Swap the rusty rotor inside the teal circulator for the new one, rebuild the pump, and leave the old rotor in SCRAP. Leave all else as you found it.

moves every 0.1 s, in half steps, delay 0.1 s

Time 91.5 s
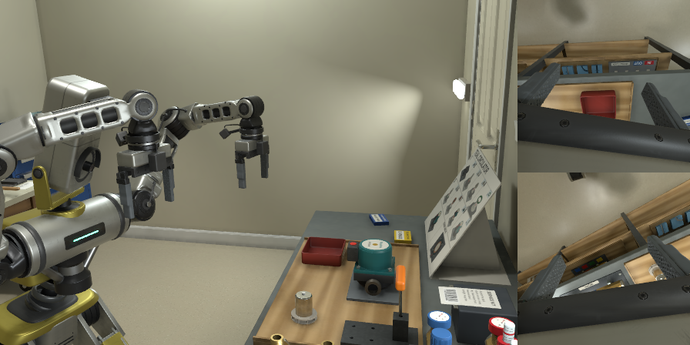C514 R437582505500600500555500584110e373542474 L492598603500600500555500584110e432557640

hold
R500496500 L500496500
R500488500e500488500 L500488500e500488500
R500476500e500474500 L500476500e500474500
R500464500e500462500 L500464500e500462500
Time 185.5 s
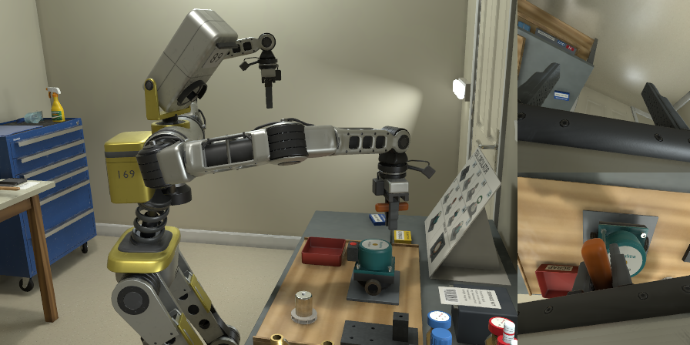C514 R576613540500600500511500401017e511551509 L508554695500600500502500600110e438514695

R500502500500388500500
R500502500500388500500
R502502499501388502500
R502502499501388502500
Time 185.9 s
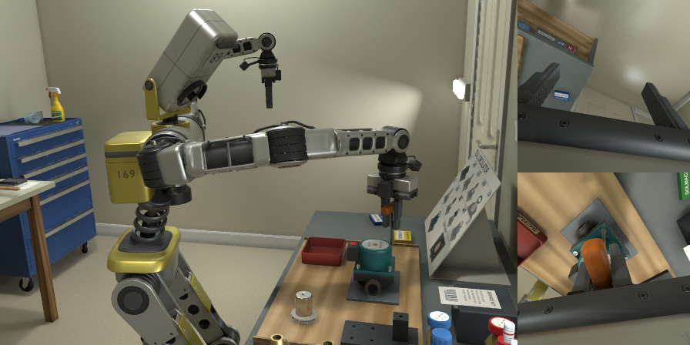C514 R576613540500600500581499441017e511552509 L508554695500600500502500600110e438514695

R500502500500390500500
R500502500500390500500
R502502499501388502500
R502502499501388502500
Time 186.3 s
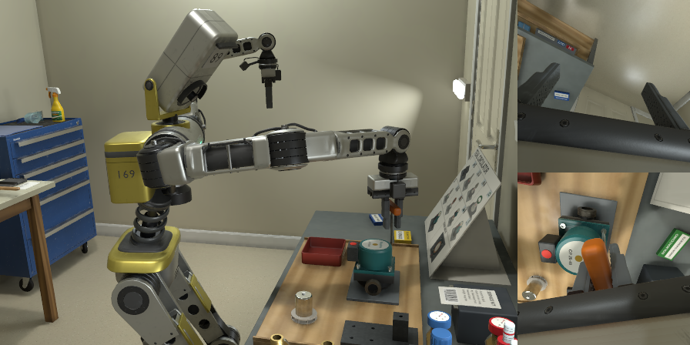C514 R576613540500600500598500518017e511554509 L508554695500600500502500600110e438514695

R500502500500388500500
R500502500500388500500e501496502
R501502502500388500500
R501502502498388501500
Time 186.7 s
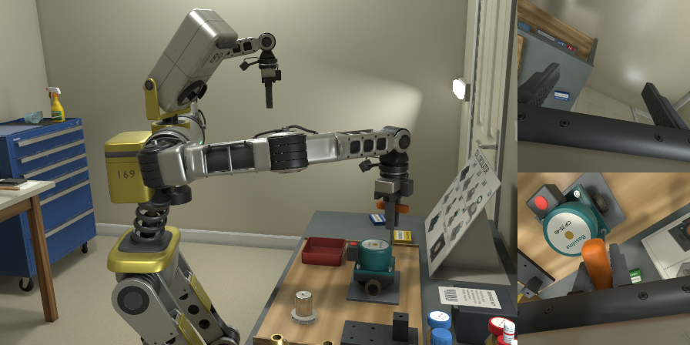C514 R577612540500600500554500584017e511555509 L508554695500600500502500600110e438514695

R501502502498388501500
R500502500501396502500
R500502500501434502500
R500502500500476500500
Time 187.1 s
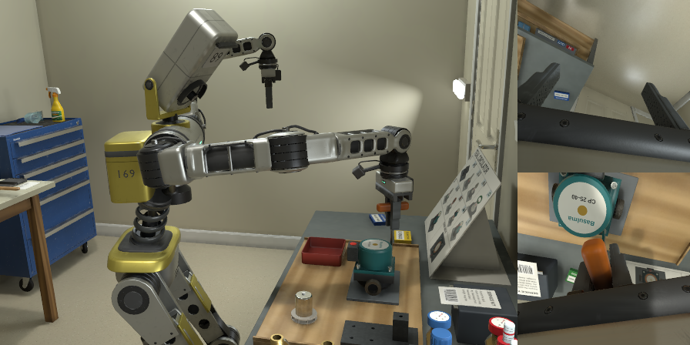C514 R577612540500600500486500599017e512555509 L508554695500600500502500600110e438514695

hold
R500502500500500500500
hold
hold
R500494500500516500500
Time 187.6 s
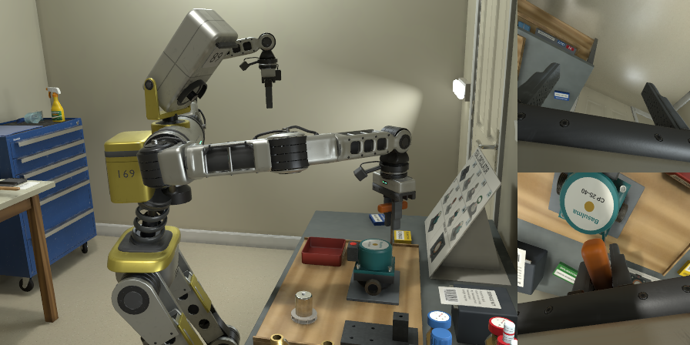C514 R577612540500600500466500594017e512555509 L508554695500600500502500600110e438514695

R500488500500538500500
R500488500500568500500
R499494498500592500500
R499498498500602500500
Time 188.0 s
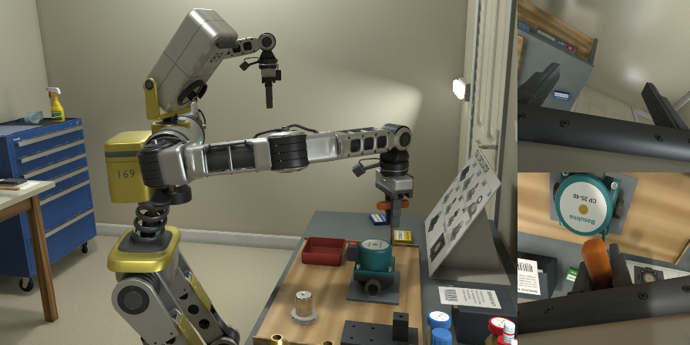C514 R577611540500600500493500600017e512555509 L508554695500600500502500600110e438514695

R499500498500604500500
R500500500500604500500
R500500500500606500500
R500498500500606500500
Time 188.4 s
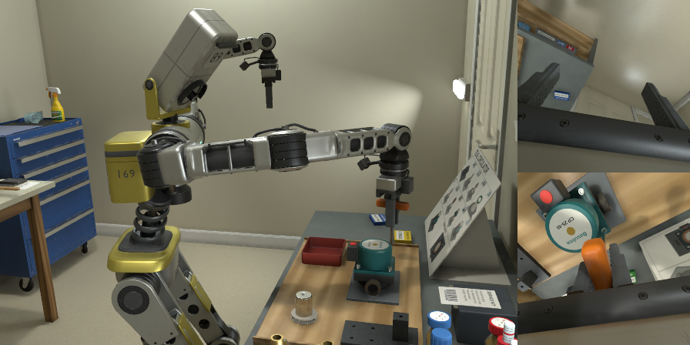C514 R576611540500600500555500583017e511554509 L508554695500600500502500600110e438514695

R498498501500606500500e498488501
R498500501500604500500
R498500501500604500500
R500500500500606500500
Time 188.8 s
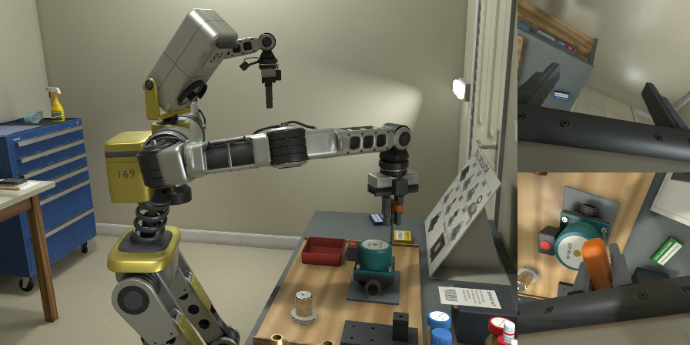C514 R576611540500600500599500511017e511552509 L508554695500600500502500600110e438514695

R500500500500606500500
R498500501500606500500
R498500501500606500500
R500500500500606500500
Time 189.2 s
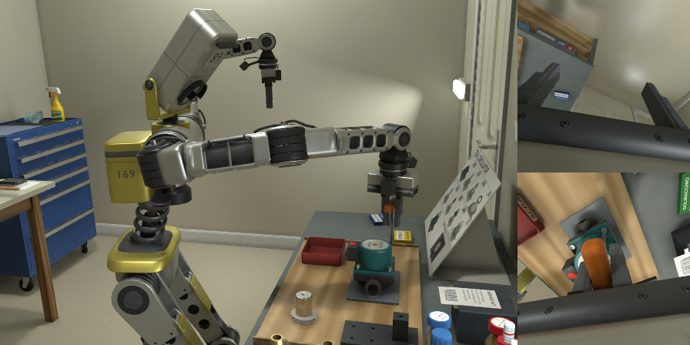C514 R576611540500600500579500439017e511552509 L508554695500600500502500600110e438514695

R500500500500604500500
R501500502500604500500
R499500503498606501500e499488507
R501498502498606501500
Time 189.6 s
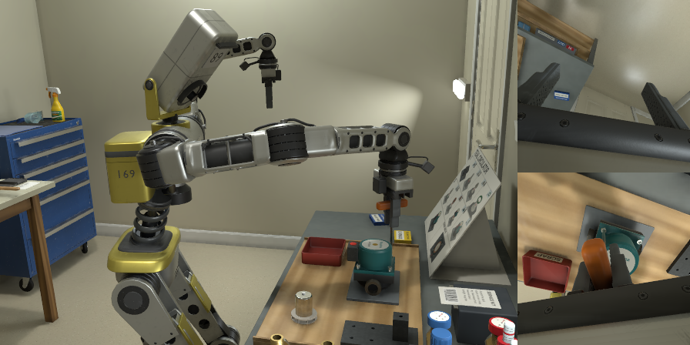C514 R576611540500600500514500401017e511551509 L508554695500600500502500600110e438514695

R500498500500606500500
R500500500500606500500
R500500500500604500500
R501500502500604500500
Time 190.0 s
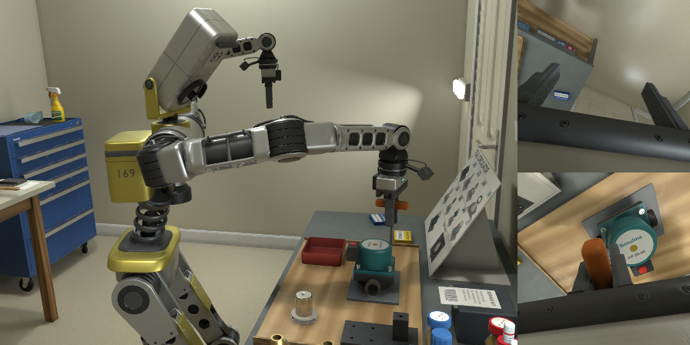C514 R576611540500600500440500420017e511549510 L508554695500600500502500600110e438513695

R501500502500606500500
R503500501500606500500
R502500499500600500500
R500506500500578500500
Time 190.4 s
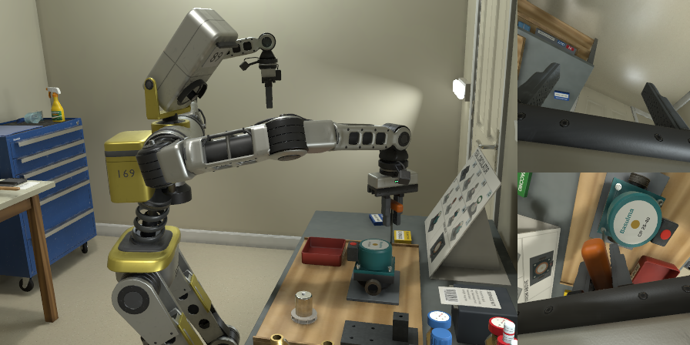C514 R576611541500600500401500484017e511548511 L508554695500600500502500600110e438513695

R500512500500552500500
R500512500500526500500
hold
hold
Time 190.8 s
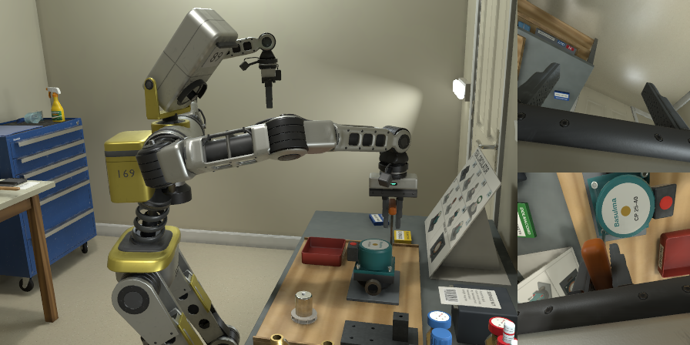C514 R577612541500600500403500526017e511548511 L508554695500600500502500600110e438513695

hold
R500502500500454500500e499496503
R500502500500408500500
R498502501500390500500
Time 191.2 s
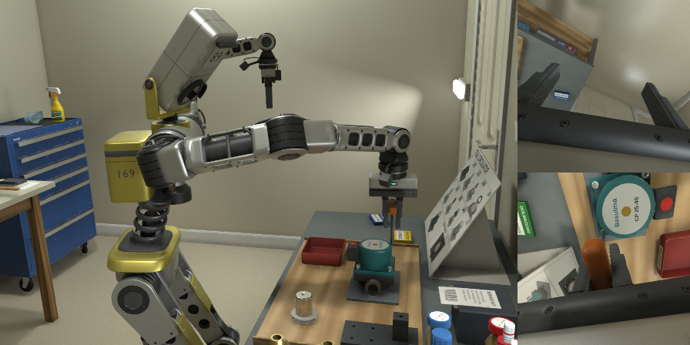C514 R576612541500600500401500515017e511548512 L508554695500600500502500600110e438514695

R498502501500390500500
R497502499500388500500
R499502498500388500500
R499502498501388502500
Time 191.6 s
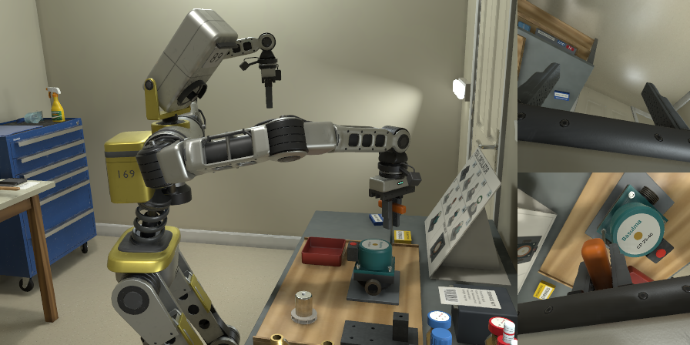C514 R576612541500600500421500438017e511549510 L508554695500600500502500600110e438514695

R499502498501388502500
R499502498500388500500
R499502498500388500500
R499502498500388500500
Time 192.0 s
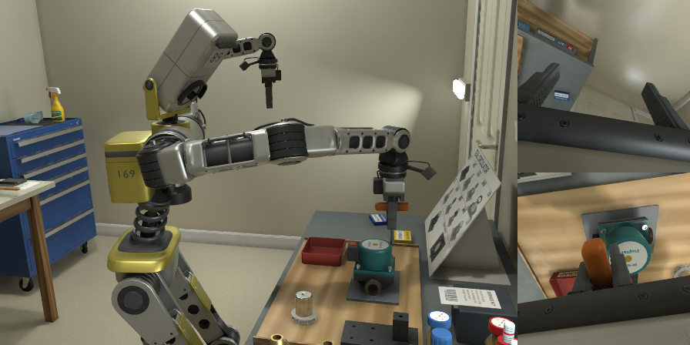C514 R576612540500600500481500402017e511551510 L508554695500600500502500600110e438514695

R500502500500390500500
R500502500500390500500
R502502499500388500500
R502502499501388502500
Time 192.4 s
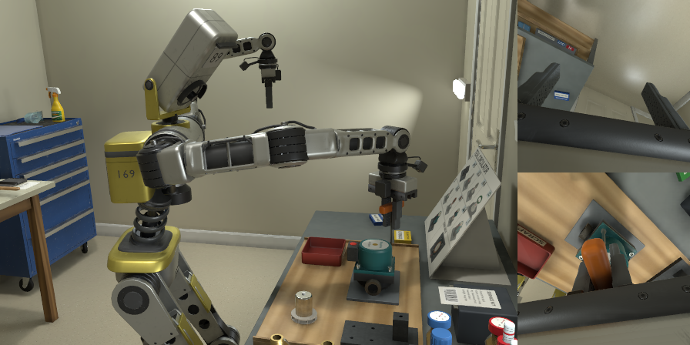C514 R576612540500600500559500419017e511552509 L508554695500600500502500600110e438514695

R502502499500388500500e501498502
R500502500500388500500
R500502500500388500500
R502502499501388502500
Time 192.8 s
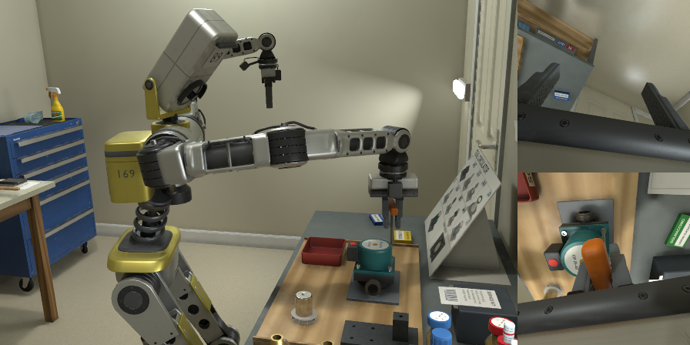C514 R576612540500600500600500498017e511553509 L508554695500600500502500600110e438514695

R500502500501388502500
R501502502500390500500
R501502502500388500500
R501502502500388500500
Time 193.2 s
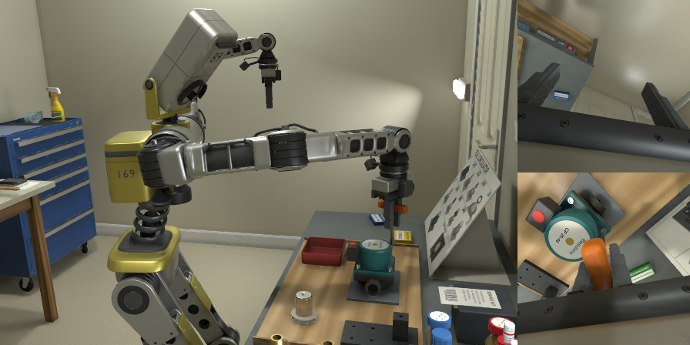C514 R577612540500600500570500572017e511554509 L508554695500600500502500600110e438514695

R501502502500388500500
R501502502500388500500
R501502502501396502500
R500502500500434500500
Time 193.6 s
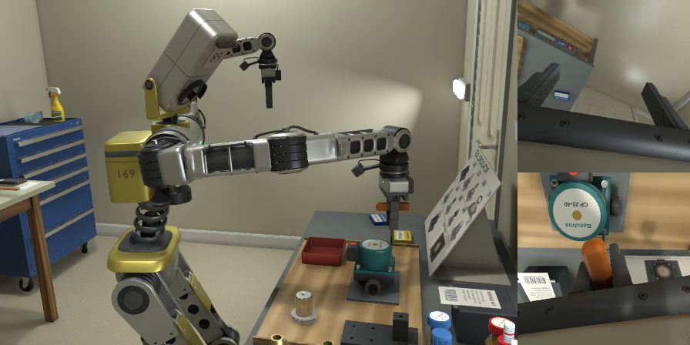C514 R577612540500600500495500600017e512555509 L508554695500600500502500600110e438514695

hold
R500502500500496500500
hold
hold
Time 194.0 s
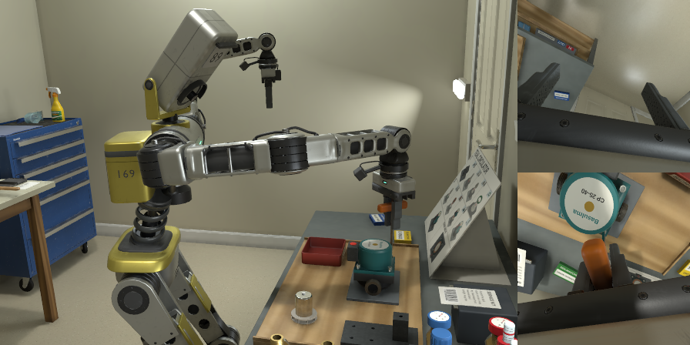C514 R577612540500600500466500594017e512556509 L508554695500600500502500600110e438514695

R500494500500518500500
R500488500500538500500
R500488500500566500500
R500494500500590500500
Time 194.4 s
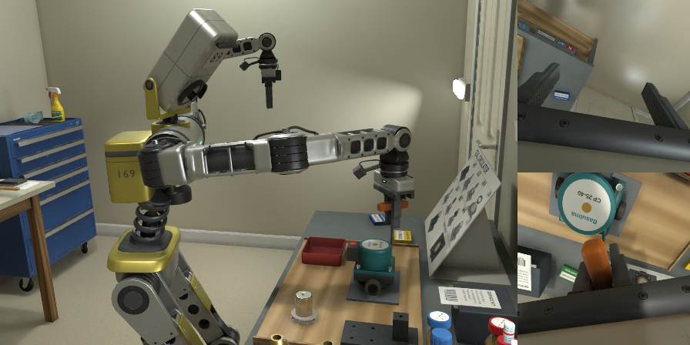C514 R577611540500600500478500598017e512555509 L509554695500600500502500600110e438514695

R500498500500602500500e499488503
R499500498500606500500
R499500498500606500500
R499500498500606500500
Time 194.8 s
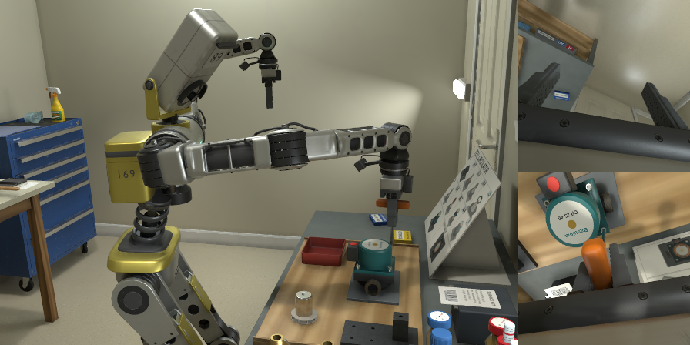C514 R577611540500600500547500588017e511553509 L508554695500600500502500600110e438514695

R500500500500606500500
R498500501500604500500
R498500501500604500500
R499498498500606500500
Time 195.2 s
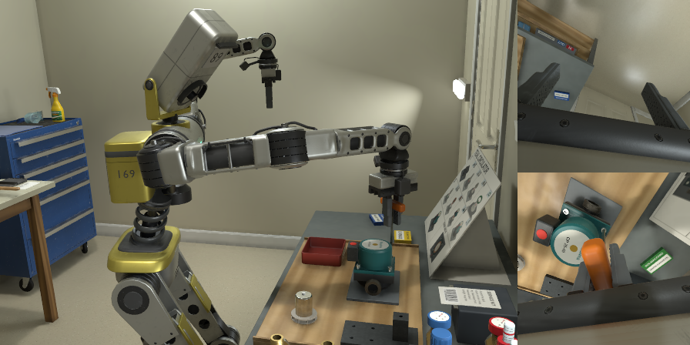C514 R576611540500600500595500530017e511553509 L508554695500600500502500600110e438514695

R500498500500606500500
R498500501500606500500
R498500501500606500500
R500500500500604500500e496488500
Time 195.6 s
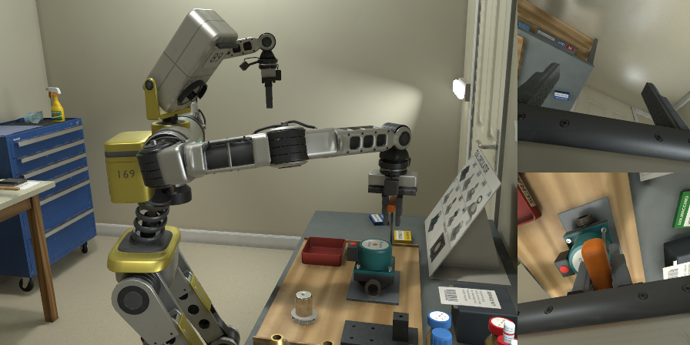C514 R576611540500600500589500455017e511552509 L508554695500600500502500600110e438514695

R501500502500604500500
R499500503500606500500
R498500501500606500500
R500498500500606500500
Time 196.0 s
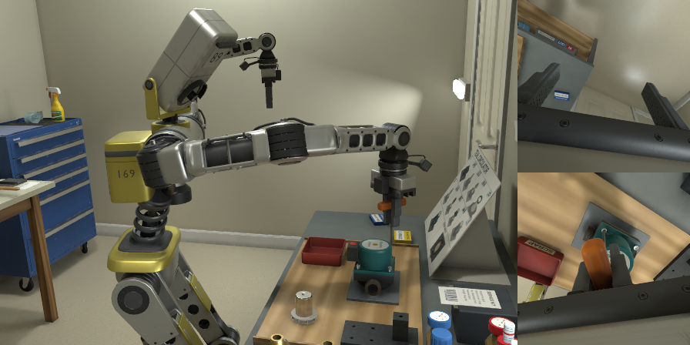C514 R576611540500600500532500405017e511550509 L508554695500600500502500600110e438514695

R501498502498606501500
R501500502498604501500
R500500500500604500500
R500500500500606500500
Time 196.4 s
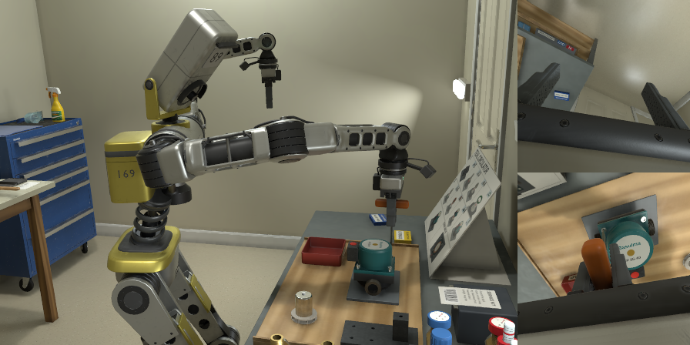C514 R576611540500600500457500410017e511550510 L508554695500600500502500600110e438514695

R501500502500606500500
R501500502500606500500e503488510
R503500501500606500500
R502500499500600500500
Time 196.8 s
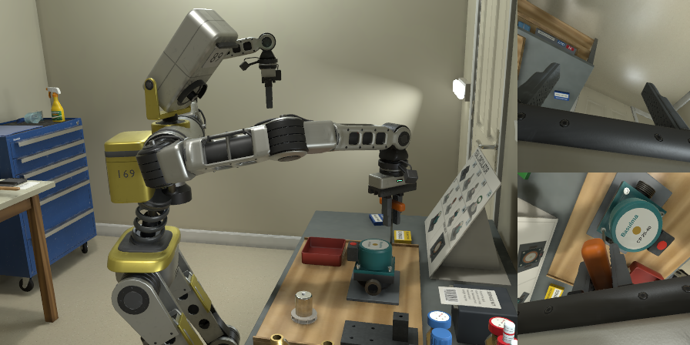C514 R576611541500600500410500457017e511548511 L508554695500600500502500600110e438514695

R500508500500578500500
R500512500500552500500
R500510500500526500500
R500504500
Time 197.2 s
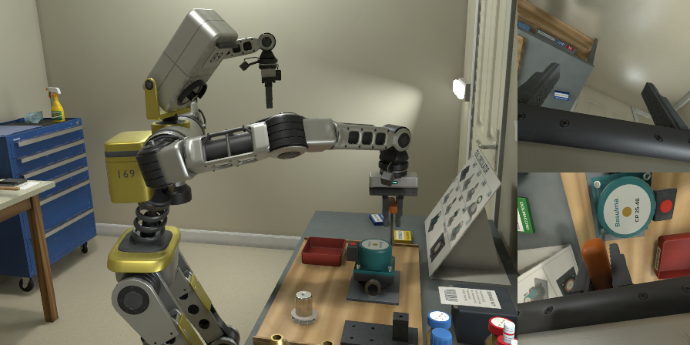C514 R577612541500600500402500520017e511547512 L508554695500600500502500600110e438514695

hold
hold
R500502500500454500500
R498502501500410500500
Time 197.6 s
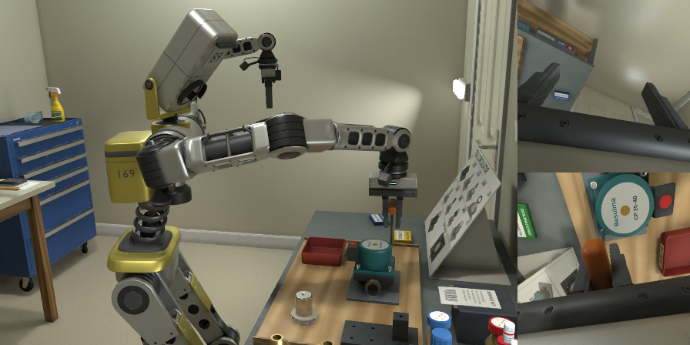C514 R577612541500600500403500523017e511547512 L508554695500600500502500600110e438514695

R498502501500390500500
R498502501500388500500
R499502498500388500500
R499502498500388500500
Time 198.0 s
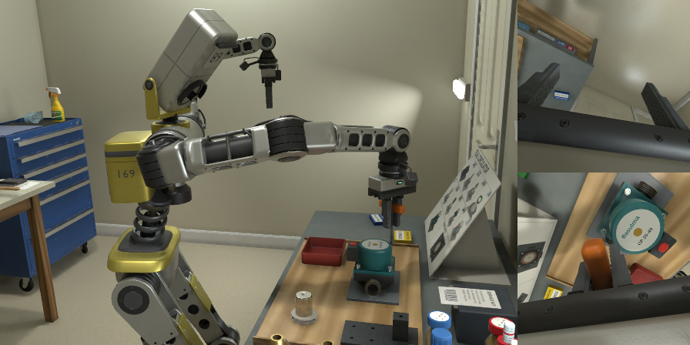C514 R576612541500600500415500447017e511549511 L508554695500600500502500600110e438514695

R499502498500388500500
R499502498500388500500
R499502498500388500500
R499502498500388500500
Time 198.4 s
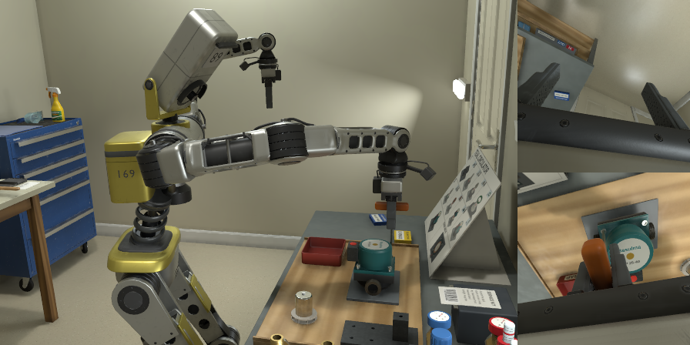C514 R576612540500600500481500402017e511551509 L508554695500600500502500600110e438514695

R500502500500390500500
R500502500500390500500e503504501
R500502500500388500500
R502502499500388500500
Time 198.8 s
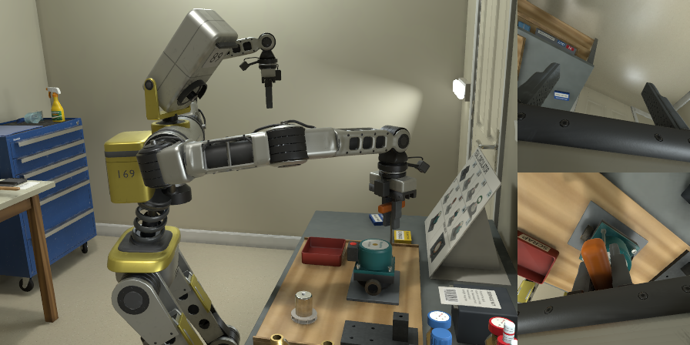C514 R576612540500600500558500419017e511552509 L508554695500600500502500600110e438514695

R502502499501388502500
R502502499501388502500
R500502500500388500500
R500502500500390500500
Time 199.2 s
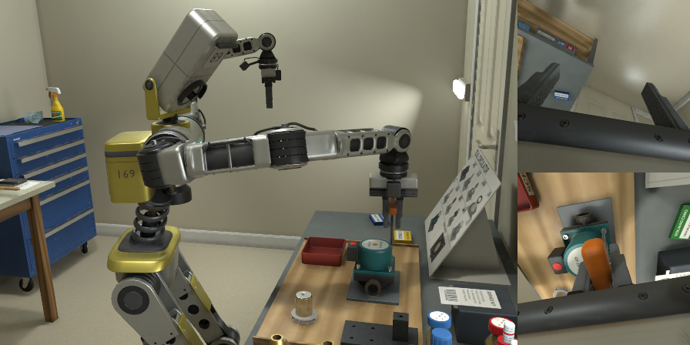C514 R576612540500600500599500488017e511553509 L508554695500600500502500600110e438514695

R500502500500390500500
R500502500501388502500
R501502502501388502500e500498504
R501502502500388500500
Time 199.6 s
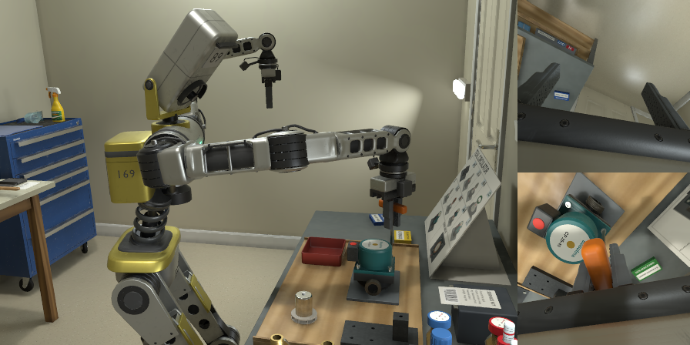C514 R577612540500600500577500564017e511555508 L508554695500600500502500600110e438514695

R501502502500388500500
R501502502501388502500
R501502502501390502500
R501502502500396500500
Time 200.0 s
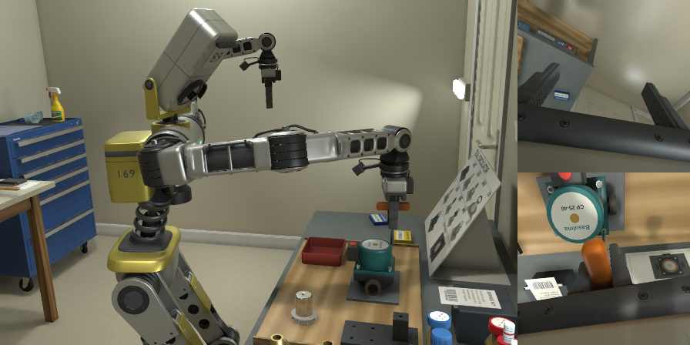C514 R577612540500600500506500600017e512555509 L508554695500600500502500600110e438514695

R498502501500434500500
R500502500500474500500
hold
hold
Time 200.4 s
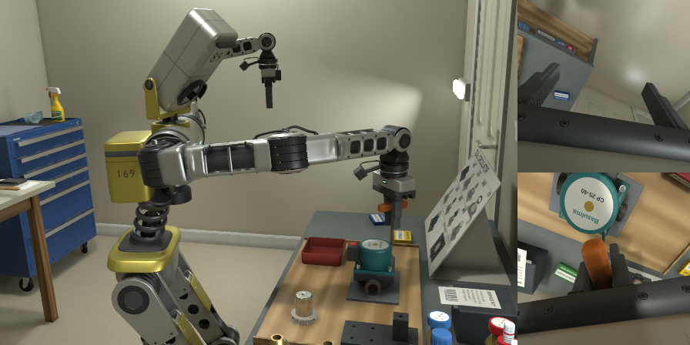C514 R577612540500600500467500594017e512555509 L508554695500600500502500600110e438514695

R500494500498518501500
R500488500498538501500
R500488500500566500500
R499494498500592500500
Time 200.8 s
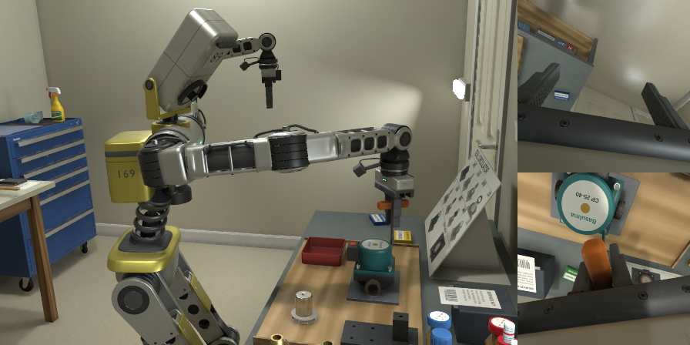C514 R577611540500600500485500599017e512555510 L509554695500600500502500600110e438514695

R499500498500604500500
R500500500500604500500
R499500498499604498500
R499498498499606498500
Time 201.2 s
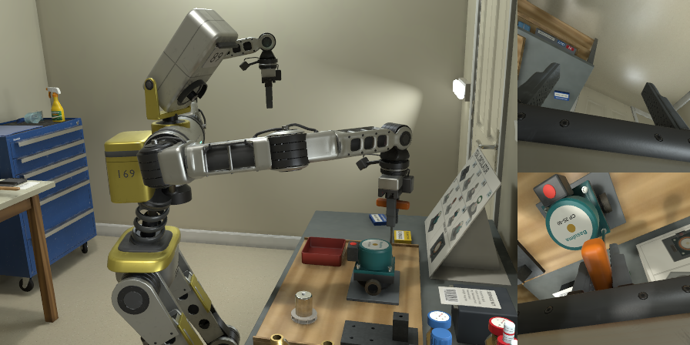C514 R577611540500600500556500583017e512554509 L508554695500600500502500600110e438514695

R499498498500606500500e498488501
R500498500500606500500
R498500501500606500500
R498500501500604500500
